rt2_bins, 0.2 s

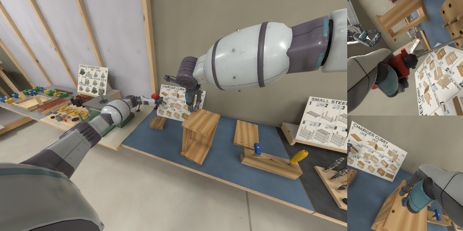R 698 252 1106, 1 1 -100, 100 -1 1, 0, tips 18 45 150, 34 66 156, 5 64 155. L 861 584 995, 96 -27 0, 27 96 -12, 0, tips 13 -57 141, 27 -38 131, 8 -44 97. Base. Head 33 36. Camera 194 48 1449, 68 44 -59, 54 -84 0

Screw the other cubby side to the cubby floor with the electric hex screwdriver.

0 128 128 128 128 128 128 255 130 142 124 127 119 123 128 124 125 128 128 124 128 128 128 255 128 128 128 128 128 128 128 128 128 128 128 128 128 128
